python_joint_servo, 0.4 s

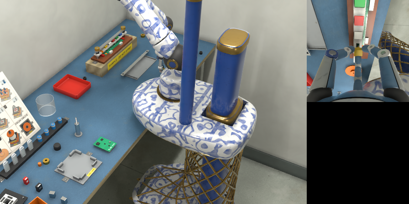R joints -7 43 -66 144 72 40 89, 228 -223 89, 0 -2 -100, -88 47 -1, 20, tips 0 -18 147, 18 10 147, -14 9 146. Torso joints 579. Base. Camera -530 1265 1275, 37 -67 -64, -87 -48 0
arm.servo_j([-0.117, 0.746, -1.154, 2.511, 1.260, 0.692, 1.556])
arm.gripper.move(0.020)
arm.move_thumb(0.000, -0.018, 0.147)
arm.move_index(0.018, 0.010, 0.147)
arm.move_middle(-0.014, 0.009, 0.146)
torso.move(0.579)
base.move(0.000, 0.000, 0.000)

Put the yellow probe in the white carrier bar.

arm.servo_j([-0.112, 0.750, -1.145, 2.513, 1.278, 0.687, 1.556])
arm.gripper.move(0.005)
arm.move_thumb(0.001, -0.009, 0.143)
arm.move_index(0.007, 0.002, 0.142)
arm.move_middle(-0.008, 0.005, 0.143)
